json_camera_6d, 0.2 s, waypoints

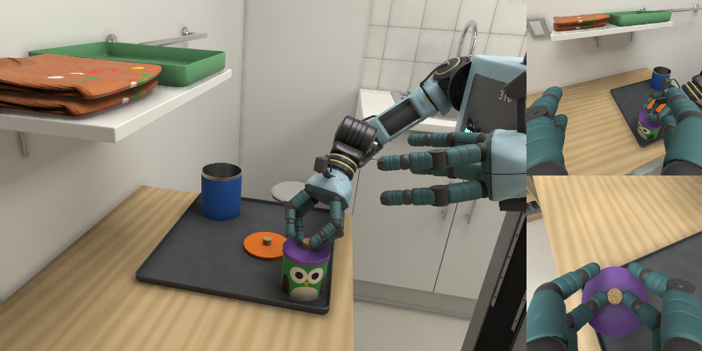R 76 112 724, -46 85 -27, -81 -27 52, 30, tips 19 -23 131, 19 23 131, -19 15 129, -19 -14 129. L 167 -11 469, -84 1 55, 53 -25 81, 112, tips 19 66 131, 19 -66 131, -19 -66 131, -19 66 131. Base. Camera 499, 6 -92 -39
{"right": {"position": [0.076, 0.112, 0.724], "rotation": [-0.363, -0.455, -0.813, -0.811, -0.275, 0.516], "gripper": 0.030, "thumb": [0.019, -0.023, 0.131], "index": [0.019, 0.023, 0.131], "middle": [-0.019, 0.015, 0.129], "ring": [-0.019, -0.014, 0.129]}, "left": {"position": [0.167, -0.011, 0.469], "rotation": [-0.144, -0.968, -0.207, 0.527, -0.252, 0.811], "gripper": 0.112, "thumb": [0.019, 0.066, 0.131], "index": [0.019, -0.066, 0.131], "middle": [-0.019, -0.066, 0.131], "ring": [-0.019, 0.066, 0.131]}, "base": [0.000, 0.000, 0.000]}

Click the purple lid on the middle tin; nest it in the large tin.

{"right": {"position": [0.075, 0.092, 0.724], "rotation": [-0.376, -0.447, -0.812, -0.808, -0.272, 0.523], "gripper": 0.030, "thumb": [0.019, -0.023, 0.131], "index": [0.019, 0.023, 0.132], "middle": [-0.019, 0.002, 0.125], "ring": [-0.019, -0.003, 0.125]}, "left": {"position": [0.163, -0.009, 0.468], "rotation": [-0.146, -0.968, -0.206, 0.528, -0.253, 0.811], "gripper": 0.112, "thumb": [0.019, 0.066, 0.131], "index": [0.019, -0.066, 0.131], "middle": [-0.019, -0.066, 0.131], "ring": [-0.019, 0.066, 0.131]}, "base": [0.000, 0.000, 0.000]}
